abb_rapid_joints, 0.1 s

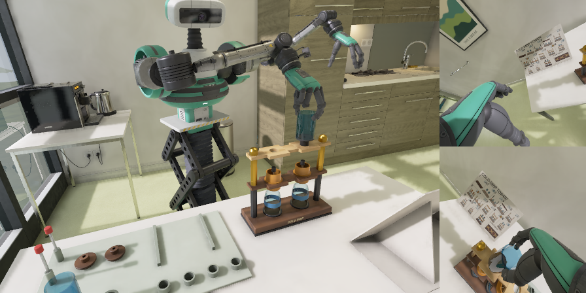R joints 97 13 -83 88 57 -91 78, 533 58 1103, 0 1 -100, 100 -9 0, 51, tips 15 14 124, 24 80 126, 6 80 125, -10 42 56, -22 41 51. L joints 88 98 -56 103 93 -81 6, 410 489 1205, 0 0 -100, -100 1 0, 96, tips 15 12 123, 21 -106 124, 4 -106 125, -13 -107 122, -28 -104 102. Torso joints 307. Base. Camera 952 -597 1309, -74 55 -38, 62 79 -5
T_ROB_R: MoveAbsJ [97.1,12.7,-82.6,88.0,56.9,-90.8,78.1], vmax, fine, tool0;
T_ROB_R: g_MoveTo 51.0;
T_ROB_R: Set_thumb [15.1,13.9,124.5];
T_ROB_R: Set_index [23.6,79.9,125.6];
T_ROB_R: Set_middle [6.3,80.0,125.3];
T_ROB_R: Set_ring [-9.9,42.3,56.0];
T_ROB_R: Set_little [-21.7,41.4,50.9];
T_ROB_L: MoveAbsJ [87.9,97.6,-56.0,103.0,93.5,-80.8,6.3], vmax, fine, tool0;
T_ROB_L: g_MoveTo 96.0;
T_ROB_L: Set_thumb [15.1,12.0,123.1];
T_ROB_L: Set_index [21.1,-105.7,124.2];
T_ROB_L: Set_middle [4.0,-106.2,125.3];
T_ROB_L: Set_ring [-12.5,-106.9,121.6];
T_ROB_L: Set_little [-28.1,-104.4,102.2];
Set_torso [307.3];
Set_base [0.0,0.0,0.0];

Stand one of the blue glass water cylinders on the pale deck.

T_ROB_R: MoveAbsJ [96.6,12.8,-82.9,88.1,56.4,-90.5,78.3], vmax, fine, tool0;
T_ROB_R: g_MoveTo 36.0;
T_ROB_R: Set_thumb [16.3,34.9,120.4];
T_ROB_R: Set_index [22.7,70.0,123.7];
T_ROB_R: Set_middle [6.2,69.0,122.6];
T_ROB_R: Set_ring [-10.4,41.8,56.6];
T_ROB_R: Set_little [-21.0,40.5,51.6];
